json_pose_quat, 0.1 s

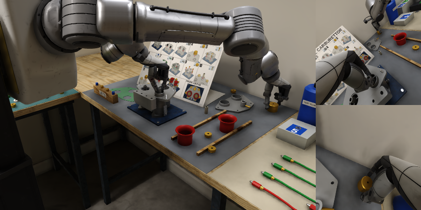R 792 -488 32, 0 0 -100, 91 -42 0, 35, tips 13 16 134, 17 86 136, 7 47 80, -11 44 71. L 463 -143 126, 3 -1 -100, -93 36 -3, 1, tips 17 -39 133, 17 -62 135, 7 -49 68, -11 -47 60. Base. Camera -285 -764 537, 68 58 -45, 64 -77 -2
{"right": {"position": [0.792, -0.488, 0.032], "rotation": [0.001, -0.842, -0.539, -0.001], "gripper": 0.035, "thumb": [0.013, 0.016, 0.134], "index": [0.017, 0.086, 0.136], "middle": [0.007, 0.047, 0.080], "ring": [-0.011, 0.044, 0.071]}, "left": {"position": [0.463, -0.143, 0.126], "rotation": [0.010, -0.567, 0.824, -0.012], "gripper": 0.001, "thumb": [0.017, -0.039, 0.133], "index": [0.017, -0.062, 0.135], "middle": [0.007, -0.049, 0.068], "ring": [-0.011, -0.047, 0.060]}, "base": [0.000, 0.000, 0.000]}

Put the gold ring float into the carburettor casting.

{"right": {"position": [0.793, -0.488, 0.031], "gripper": 0.034, "thumb": [0.013, 0.015, 0.134], "middle": [0.007, 0.047, 0.079], "ring": [-0.011, 0.043, 0.071]}, "left": {"position": [0.464, -0.142, 0.116], "rotation": [0.009, -0.567, 0.824, -0.010], "gripper": 0.000, "thumb": [0.021, -0.067, 0.121], "index": [0.023, -0.035, 0.121]}}
